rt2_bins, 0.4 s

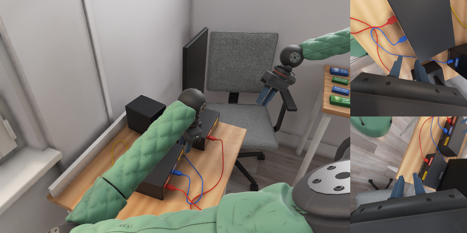R 570 -327 957, 8 50 -86, 34 80 50, 24. L 605 61 917, 13 1 -99, 98 -18 13, 33. Base. Camera 89 499 1596, 62 -47 -63, -61 -79 -1

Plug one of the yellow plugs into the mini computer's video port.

0 128 128 128 128 128 128 199 115 197 128 125 139 185 172 128 128 128
